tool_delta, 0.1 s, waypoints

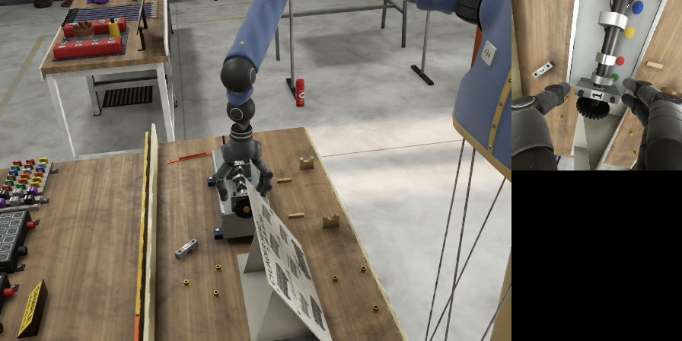R -86 916 1371, -4 100 -1, 95 4 30, 91, tips 0 -58 177, 15 54 178, -15 57 178. Base. Camera 1081, -3 52 85, 100 5 0

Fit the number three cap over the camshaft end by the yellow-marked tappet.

R499489471501500501516t500492500i500510500m500507500 B500500500
